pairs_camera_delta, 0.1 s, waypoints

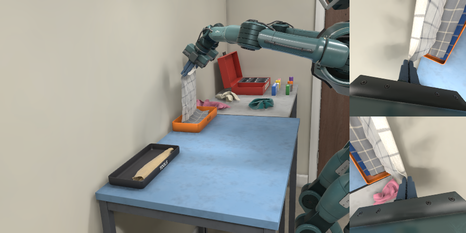R 106 -256 1695, -51 72 47, -76 -63 13, 2. L 44 -194 1492, -53 71 47, 75 65 -13, 2. Base. Camera 499, -7 -96 -28

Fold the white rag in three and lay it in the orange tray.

R: position x=+11 y=+0 z=-5 grip=-2 | L: position x=+11 y=+0 z=-5 grip=-2 | base forward=+0 left=+0 turn_left=+0.0
